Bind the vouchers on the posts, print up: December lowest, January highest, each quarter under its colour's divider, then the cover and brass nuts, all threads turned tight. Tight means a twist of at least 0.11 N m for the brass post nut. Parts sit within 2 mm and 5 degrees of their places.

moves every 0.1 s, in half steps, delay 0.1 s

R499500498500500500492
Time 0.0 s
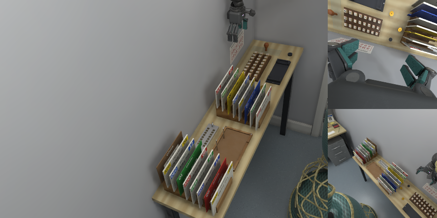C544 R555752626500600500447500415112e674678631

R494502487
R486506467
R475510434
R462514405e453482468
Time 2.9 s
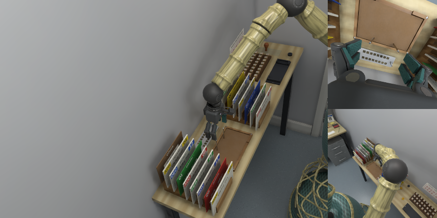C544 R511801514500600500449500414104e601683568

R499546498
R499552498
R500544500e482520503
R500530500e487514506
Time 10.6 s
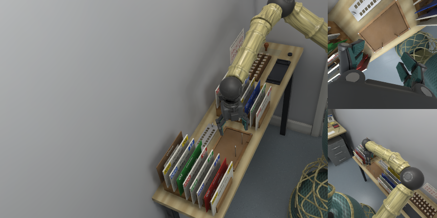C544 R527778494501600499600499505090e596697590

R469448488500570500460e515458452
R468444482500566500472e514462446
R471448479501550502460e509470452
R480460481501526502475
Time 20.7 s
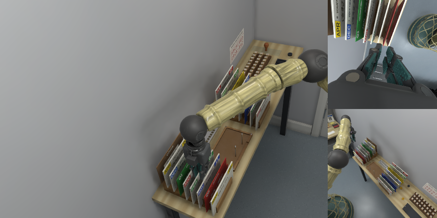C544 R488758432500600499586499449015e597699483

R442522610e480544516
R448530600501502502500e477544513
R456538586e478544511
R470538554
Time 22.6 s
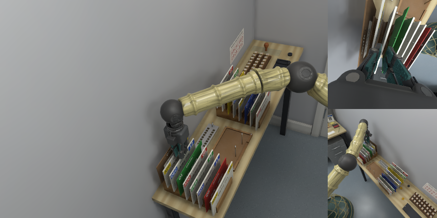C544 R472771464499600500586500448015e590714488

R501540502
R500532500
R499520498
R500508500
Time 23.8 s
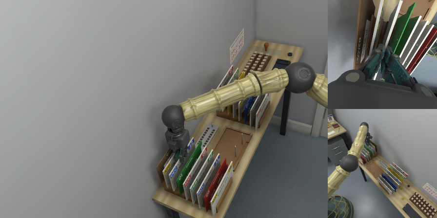C544 R472776464500600500586500448004e589717490

R509384510497504503500e515462487
R524372524490512507500e537456514
R539378535481522512500e562448542
R556410542468536520500e602432571
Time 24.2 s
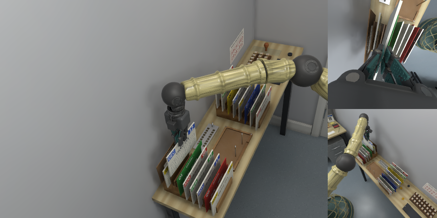C544 R475752468496600494582500443004e594709490

R567446537459548524500e636418581
R572476533453552526500e653418576
R570498532451552527500e652444581
R568514532452554528500
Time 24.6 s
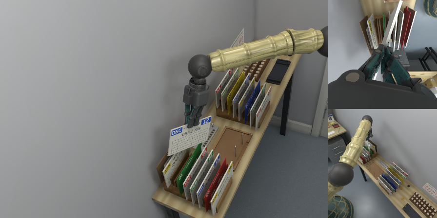C544 R489741475471591471558492419004e620692506

R566522533452554528500
R567524531452554528500
R565528529451554527500
R562532528451554527500
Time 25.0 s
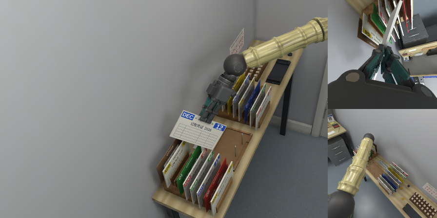C544 R503746482439568460526470408004e652690525

R561534530452554528500
R561534530452554528500
R561536530452554528500
R557540531454556528500
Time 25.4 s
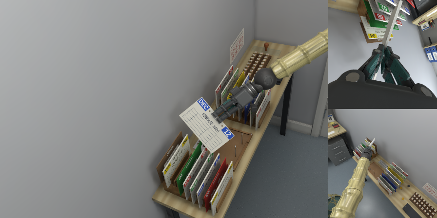C544 R516753489413539471499439421004e675691532

R555542532454554528500
R555546532454554528500
R553550533454556528500
R550560529454556528500
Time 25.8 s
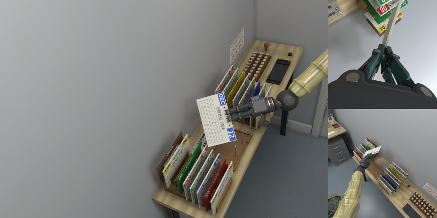C544 R529763497401514501487414451004e682693534

R546572522454554528500
R537590512460548526500e393542510
R525606501463544523500e346508472
R508612485472534518500e332524467
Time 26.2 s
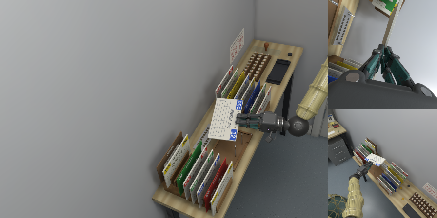C544 R539780502407501536493401486004e670704540

R497616476482524511500e351566487
R494598481490514507500e392576500
R496566487493506504500e435556500
R495530489
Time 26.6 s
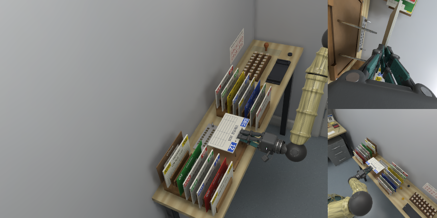C544 R539802498414500551500400500004e640714537

R496510493500500500500
hold
R500500500
hold
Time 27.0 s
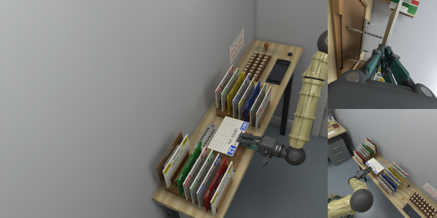C544 R539805497414500551500400501004e636718536

R502498499
hold
R501498502
hold
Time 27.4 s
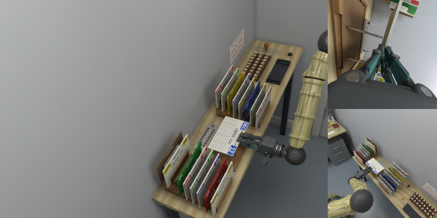C544 R539805497414500551500400501004e636718536

hold
R500504500499502496500
R500510500498502494500
R500514500499502496500
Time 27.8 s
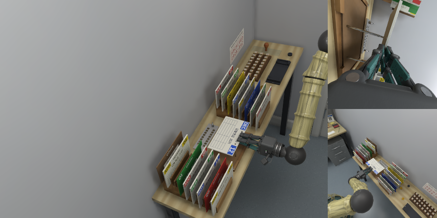C544 R539805498414502552498400501004e636717536

R500516500
R500510500
hold
hold
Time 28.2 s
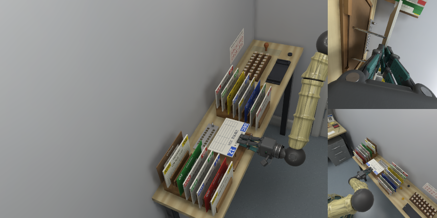C544 R539808498415503552497400502004e635719536

R499518498499500498500
R499538498
R500552500499500496500
R500554500497500497500
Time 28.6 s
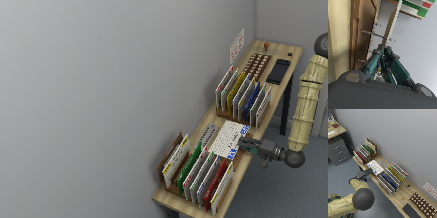C544 R539813498415505552496400502004e633721537

R500542500
R500528500499500498500
R499512498
R501504498499500498500
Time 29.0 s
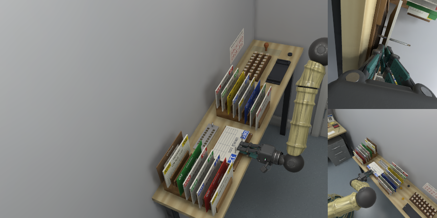C544 R539822498415507552494400503004e629728537

hold
hold
R500498500500500500510
R500498500500500500509
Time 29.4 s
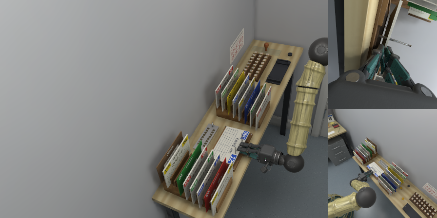C544 R539822498415508552493400504004e629728537

hold
hold
R501500498
R507498494
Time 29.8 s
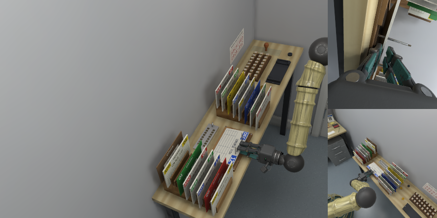C544 R539822498415508552493400504015e629728537

R512498490
R516498489
R516498491
R511498495
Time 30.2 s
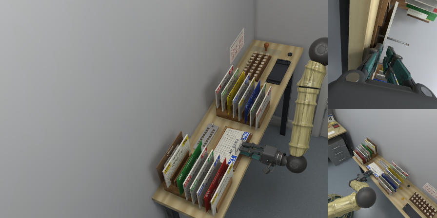C544 R542822496415508552493400504015e629728537

hold
R494500502
R491500505
R493500504
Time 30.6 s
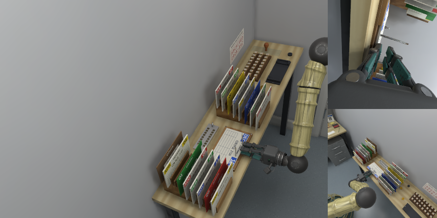C544 R542822496415508552493400504015e629728537

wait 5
R499500498
hold
hold
hold
R519492480505492496500
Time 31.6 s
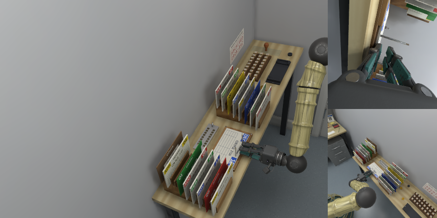C544 R542822496415508552493400504015e629728537

R536482460512482492500
R529464450525468485500
R505450451538454479500
R483442455543448475500
